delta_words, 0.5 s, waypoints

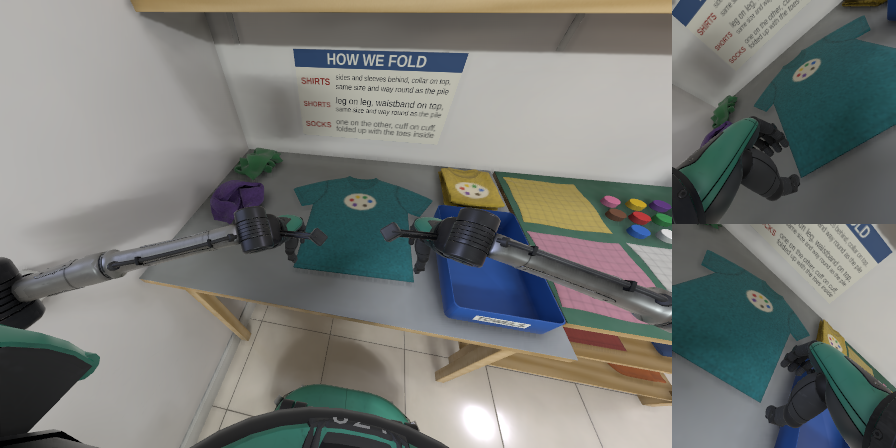R 179 433 295, 1 100 1, 14 -1 99, 63, tips 15 8 124, 21 85 125, 4 86 125, -12 86 122, -27 91 109. L -106 469 340, 1 100 1, -14 1 -99, 44, tips 15 -17 124, 21 -77 126, 4 -76 125, -12 -76 122, -27 -78 109. Base. Head 9 43. Camera 554, -1 74 67, 100 1 0

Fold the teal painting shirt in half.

R down 35 away 6 tipaway 1 tipleft 1 close 18t500510500i500489500m500489500r500490500l500487501 L right 4 down 16 away 4 close 6t499497501i500503500m500502500r500502500l500502500 B500500500 E499500
